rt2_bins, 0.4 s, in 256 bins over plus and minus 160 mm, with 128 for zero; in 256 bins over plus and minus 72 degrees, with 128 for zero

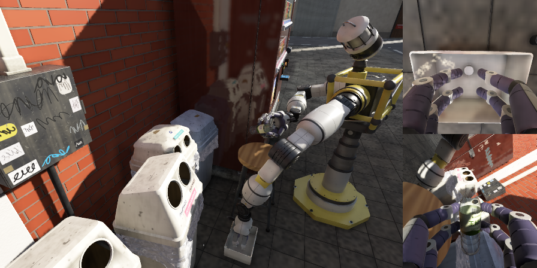R 399 531 741, 10 99 -4, 47 -2 88, 52, tips 30 -38 234, 29 40 234, -29 39 234, -29 -37 234. L 231 904 54, 0 1 -100, 44 -90 0, 39, tips 30 32 234, 29 -33 234, -29 -32 234, -29 32 234. Camera -320 1735 1440, 66 -57 -48, -66 -75 -1

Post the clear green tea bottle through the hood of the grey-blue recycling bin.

0 128 128 128 128 128 128 208 128 128 128 128 128 128 128 128 128 128 128 128 135 139 210 123 128 127 194 128 134 128 128 122 128 128 122 128 128 134 128
